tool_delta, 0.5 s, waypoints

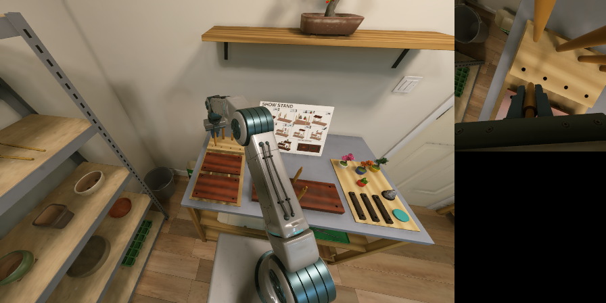R -72 581 680, -6 99 15, 94 0 33, 15. Base. Camera 720, 0 73 69, 100 0 0

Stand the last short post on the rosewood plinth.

R340592464497496520485 B500500500
